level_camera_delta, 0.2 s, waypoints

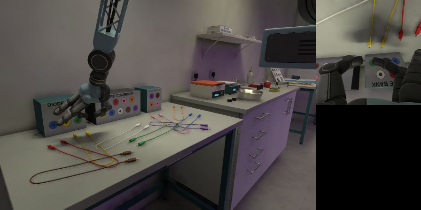R -285 244 775, -33 88 34, -80 -7 -60, 23, tips 0 -26 158, 30 124 158, 0 20 160, -30 124 158. Camera 330, 0 24 97, 100 -2 0

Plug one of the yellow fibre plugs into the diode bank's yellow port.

R495523497503502503499t500502500i500501499m500501500r500501499
